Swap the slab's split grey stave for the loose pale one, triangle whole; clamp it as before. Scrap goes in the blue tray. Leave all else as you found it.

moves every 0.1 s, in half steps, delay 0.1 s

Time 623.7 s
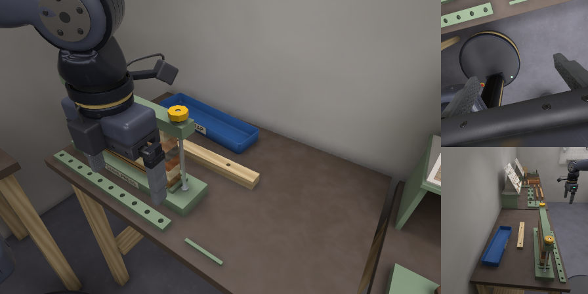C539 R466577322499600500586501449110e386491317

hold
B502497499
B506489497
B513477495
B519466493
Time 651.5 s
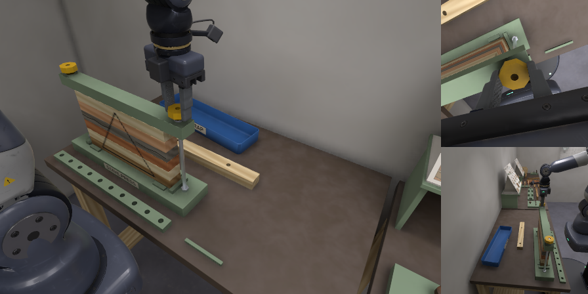C539 R478578372499600500587501451038e430488310

R500500497500386497500
R500500497500388497500
R500500497500390497500
R500500497500388497500
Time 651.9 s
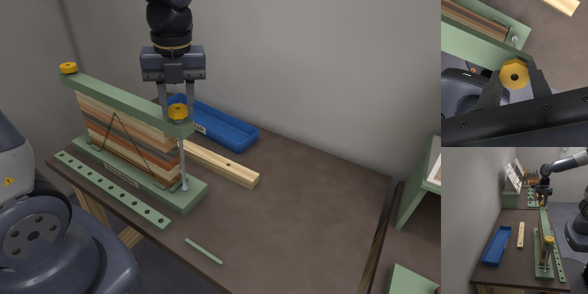C539 R478578372499600500597501523038e430488310

R501500498500388497500
R501500498500388497500
R501500498500386497500
R501500498500386497500
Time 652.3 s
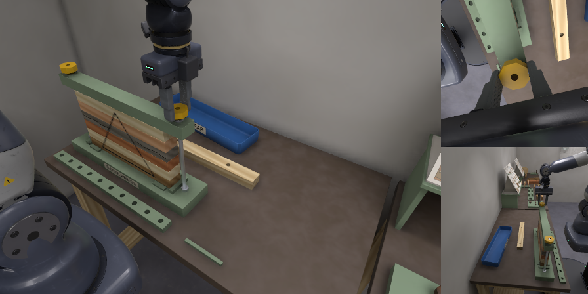C539 R478578372499600500537500593038e430488310

R501500498501388498500
R501500498501388498500
R501500498501388498500
R501500498501412498500
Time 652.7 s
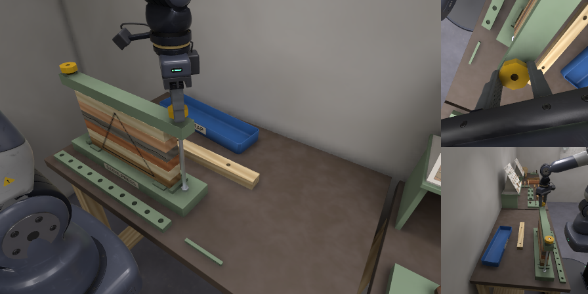C539 R478578372499600500466500594038e430488310

R501500498501456498500
hold
hold
R501500498501502498510
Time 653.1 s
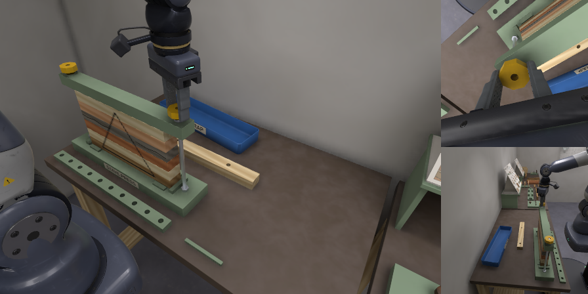C539 R478578372500600500440500580038e430488310

hold
hold
R500500500500500500500
R500500500500508500500
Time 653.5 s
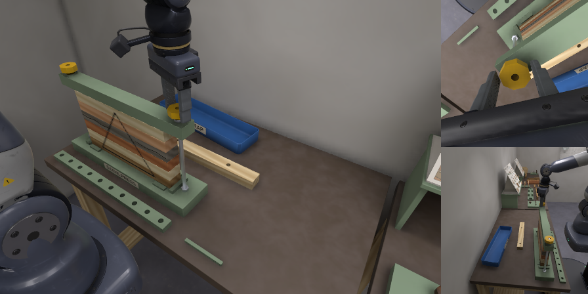C539 R478578371500600500440500580048e430488310

R500500500500548500500
R501500498500594500500
R501500498500614500500
R501500498501616498500
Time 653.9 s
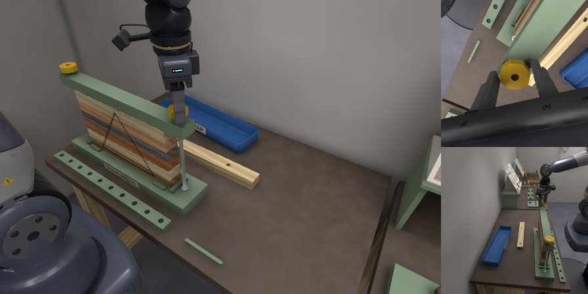C539 R478578371500600500494500600048e430488310

R500498500503616500500
R500498500502618501500
R501500498502618501500
R501500498500618500500
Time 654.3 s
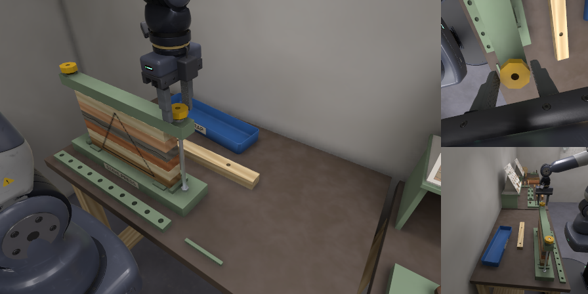C539 R478578371500600500574500568048e430488310

R500500500500618500500
R500500500502616501500
R500500500502618501500
R501500498500618500500
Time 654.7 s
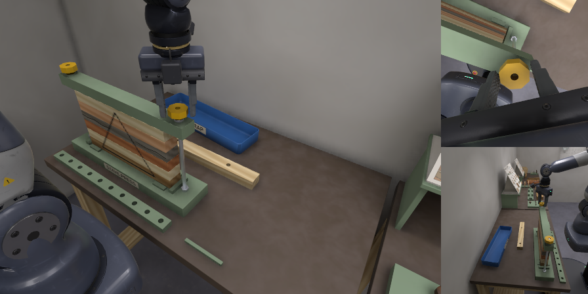C539 R478578371500600500600500497048e430488310

R501500498500618500500
R500500500502616501500
R500498500502620501500
R501498498500616500500
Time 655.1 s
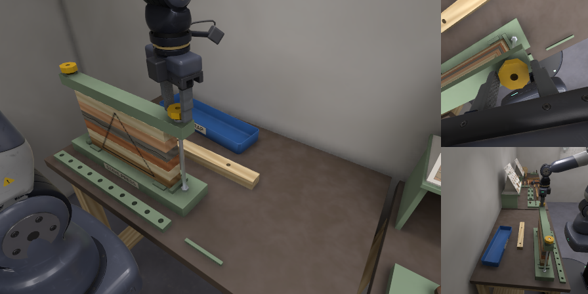C539 R478578372500600500560500420048e430488310

R501500498500610500500
R500500500500596500460
R500500500500556500460
R500500500501520498460
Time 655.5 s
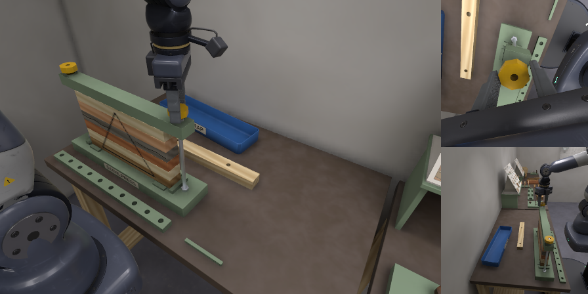C539 R478578372500600499489499401041e430488310

R500500497501502498461
R500500497502492501500
R500500497500454500500
R500500497500412500500
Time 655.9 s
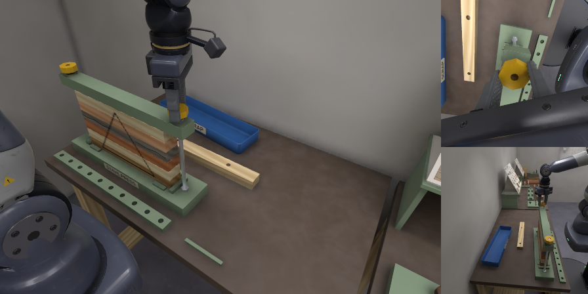C539 R478578372500600500492500400038e430488310

R500500497500394500500
R500500497500392500500
R500500497500390500500
R500500497498390499500
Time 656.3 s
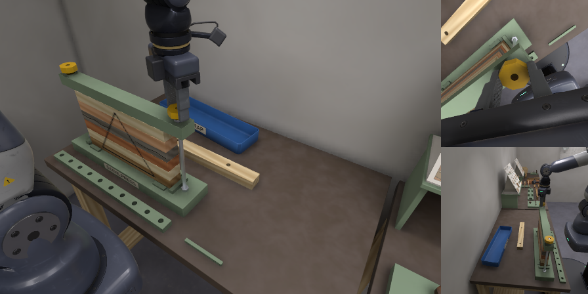C539 R478578372500600500571500430038e430488310

R500500497498388499500
R500500497498390499500
R500500497498392499500
R500500497498392499500
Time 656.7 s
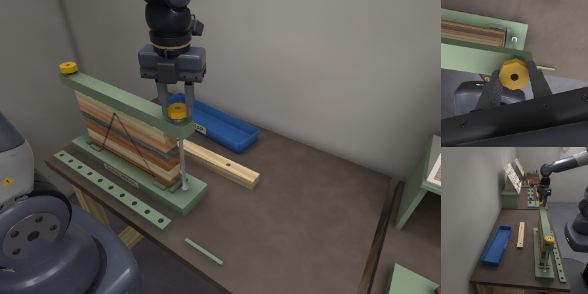C539 R478578372500600501600500495038e430488310

R500500497498390499500
R501500498498390499500
R501500498498392499500
R501500498500394497500
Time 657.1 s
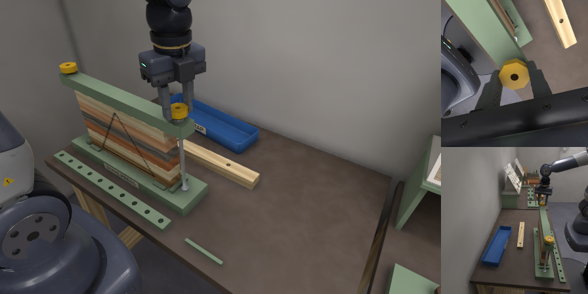C539 R478578372499600501571500570038e430488310

R501500498500392497500
R501500498500392497500
R501500498500392497500
R500500497500398497500
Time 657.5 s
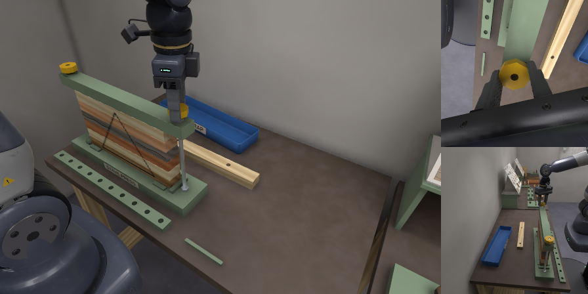C539 R478578372500600500488500599038e430488310

R501496498498436499500
R501494498
R501496498500496500500
hold
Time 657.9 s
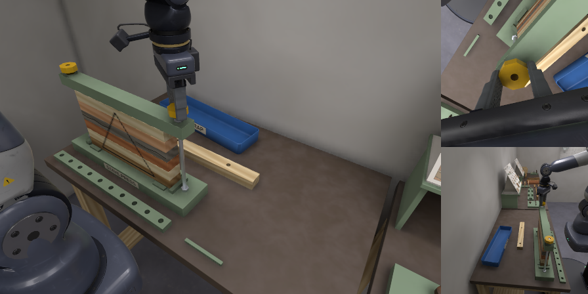C539 R478578371500600500460500592038e429488310

hold
R500486500
R500474500
R501468498
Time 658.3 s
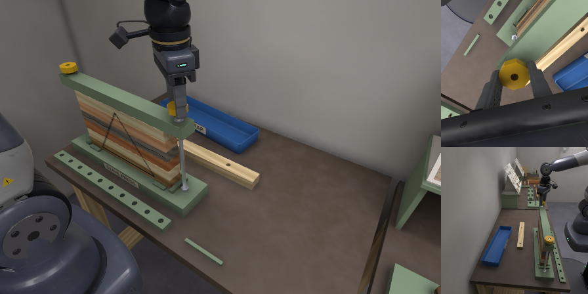C539 R478576372500600500460500592038e429488309

R501470498500504500500
R511470498500524500500
R522478497500544500500
R546510495502558501500
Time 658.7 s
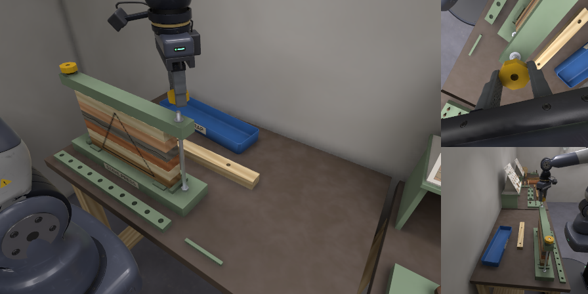C539 R479569371500600500471500596038e428488308

R569544494500568500500
R584564495500574500500
R586574495500576500500
R575588494500566500500
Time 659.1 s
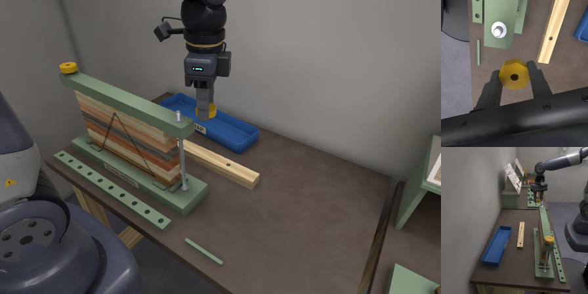C539 R494579370499600500523500597038e436488316

R561598496501554498500
R541606496500536497500
R522612497500520497500
R508616499501508498500
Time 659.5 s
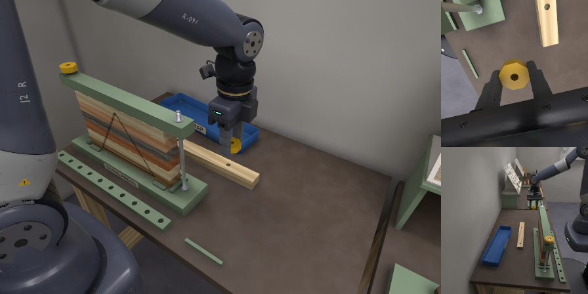C539 R506604369500600500557501582038e454493329

R502616501
R498616499
R498606499
R498586499
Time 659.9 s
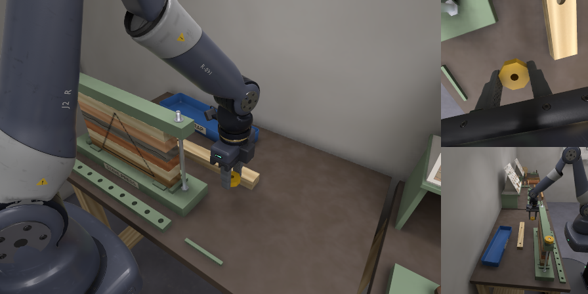C539 R507629370500600500557500582038e468502340

R498562499
R498532499
R498508499
hold
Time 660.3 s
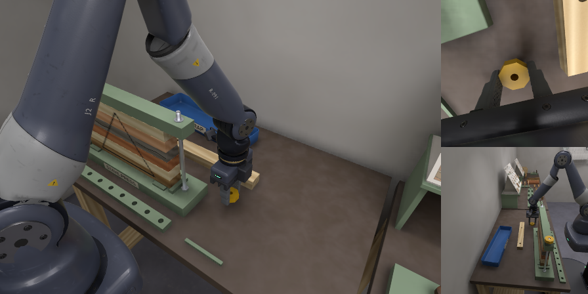C539 R507638369500600500557500582038e473506344

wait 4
R499498502
hold
R498498499
hold
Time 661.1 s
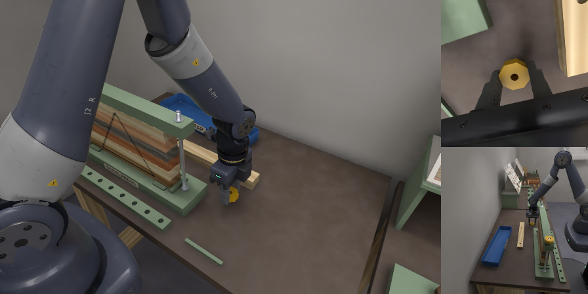C539 R506637370500600500557500582038e473506344

hold
R500502500
R500506500
R498508499
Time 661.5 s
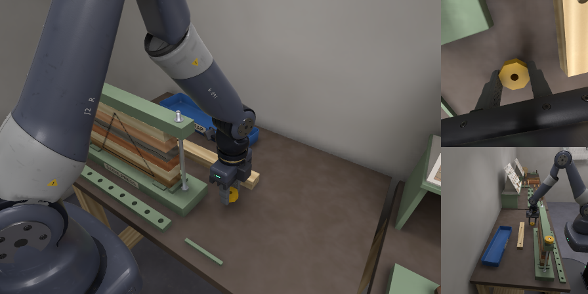C539 R506638370500600500557500582038e473506344

R500510497
R500510497
R500510500
R500508500
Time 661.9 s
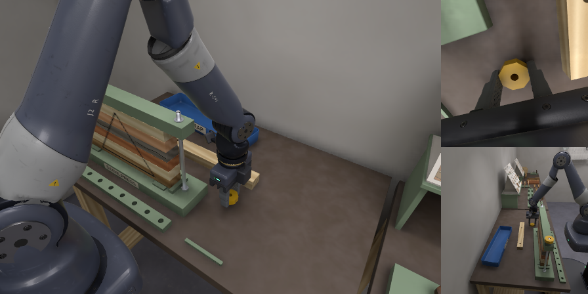C539 R506640370500600500557500582038e475508345

R498508499
R498510499
R498498499
hold
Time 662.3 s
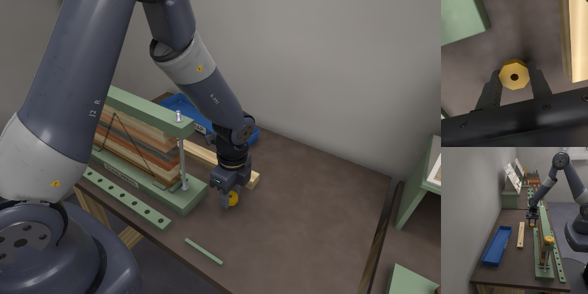C539 R506641370500600500557500582038e475508345

hold
R501500498
hold
hold
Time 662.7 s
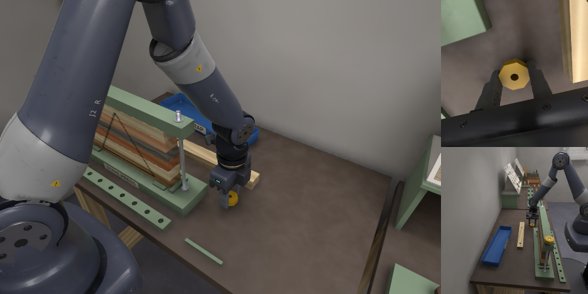C539 R506641370500600500557500582038e475508345

R498500499500500500522
hold
hold
hold
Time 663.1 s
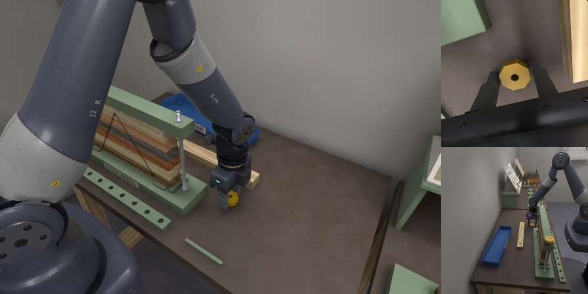C539 R506641370500600500557500582051e475508345

hold
hold
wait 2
R500468500
R501434498
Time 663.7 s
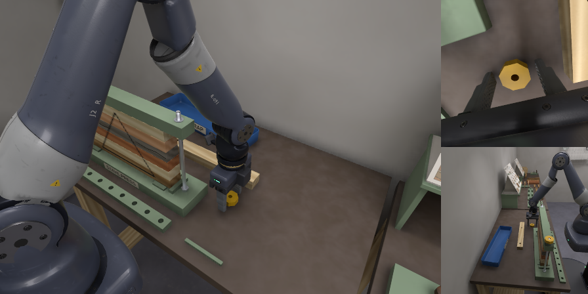C539 R506639370500600500557500582060e474507344

R500402497
R498386499
R497376500500502500500
R496378505500506500500
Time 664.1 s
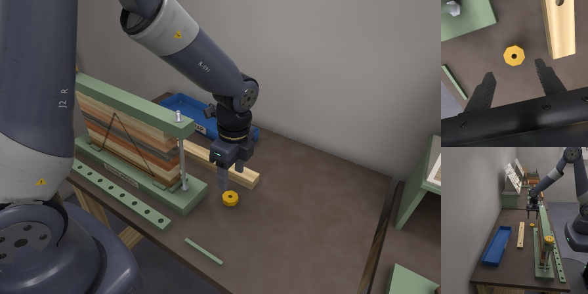C539 R506615370500600500557499582060e460496333

R488386523499522502500
R474402548499542502500
R458426576500566500500
R443448592502586501500
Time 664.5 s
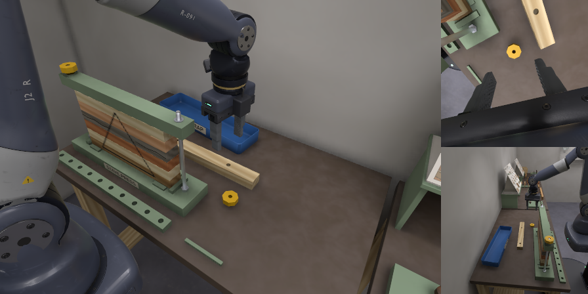C539 R502595377501600500574500567060e451492329

R429464592502596501500
R413468582502598501500
R401470566502596501500
R392470551502596501500
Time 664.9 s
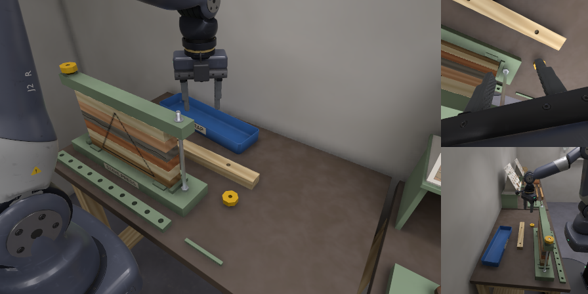C539 R486587396501600500600499502060e445492332

R388470543502596501500
R384470541503596502500
R386472539503592502500
R386472539502594501500
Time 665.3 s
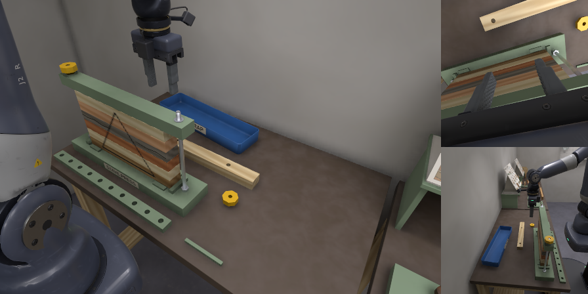C539 R461580405501600500577500436060e437491331

R386470539500594503500
R386470539502594504500
R386472539502594501500
R383472540502594501500
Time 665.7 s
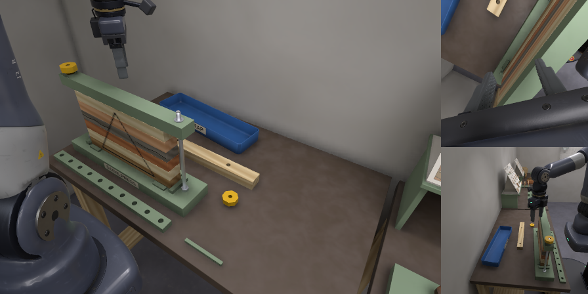C539 R437574414501600500516500401060e432491333

R386472539500592503500
R388472539500592503500
R396476535502586501500
R407482530502580501500
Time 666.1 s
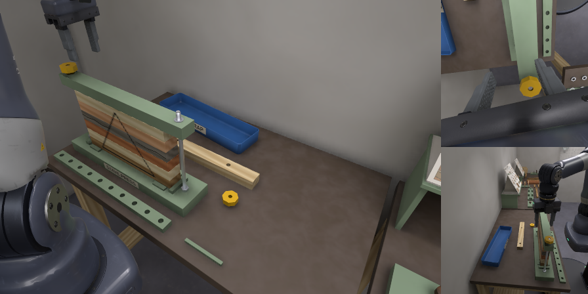C539 R412567423501600499450500414060e426493340

R440504520502566501500
R471524508502550501500
R490520503502530501500
hold
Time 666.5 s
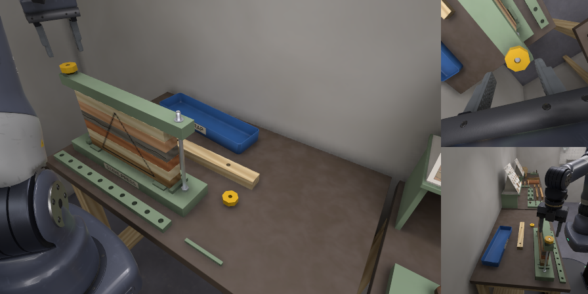C539 R400569427501600500416500445060e421496346

hold
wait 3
R502498497
hold
hold
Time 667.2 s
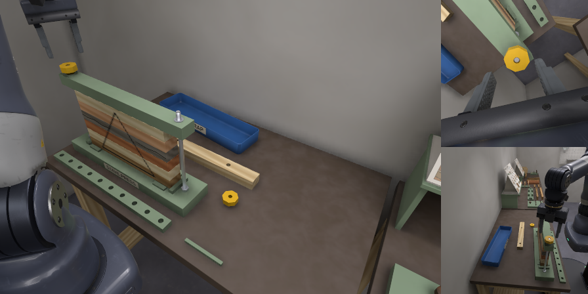C539 R400569427501600500416500445060e421496346

hold
R500520490
R499540484
R498546489
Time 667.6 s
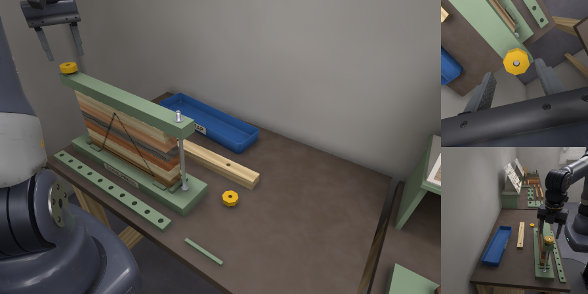C539 R400574425501600500416500445060e421496346

R499540494
R501524498
hold
hold
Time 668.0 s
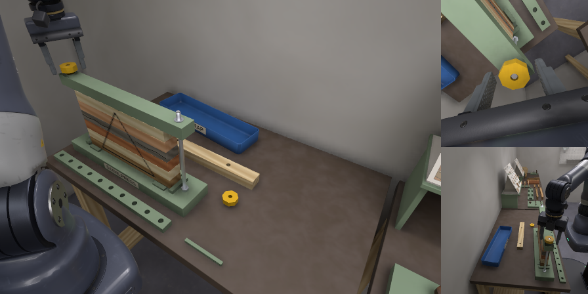C539 R400580425501600500416500445060e420496347

R500498497502500501460
R500498497502500501460
R501498498500500500460
R501498498500500500460
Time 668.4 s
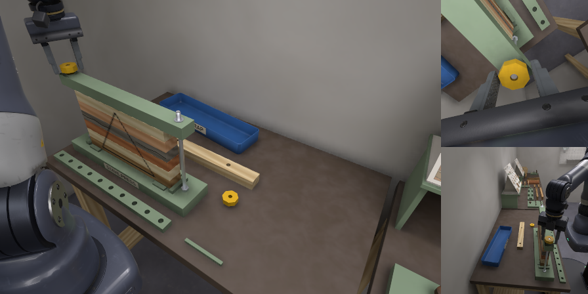C539 R400579425500600500416500445044e421496347

R501500498499500502460
hold
hold
hold
R501500498500452500500
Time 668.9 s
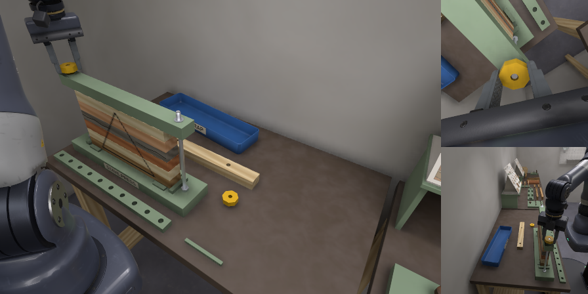C539 R400579425500600500416500445038e421496347

R501500498500402500500
R501500498500382500500
R501500498498382499500
R500500497498382499500
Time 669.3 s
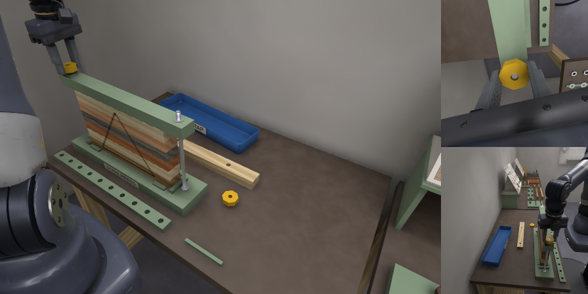C539 R400579425500600500469500405038e421496347

R500500497498384499500
R501500496500384497500
R501500496500382497500
R501500496500382497500
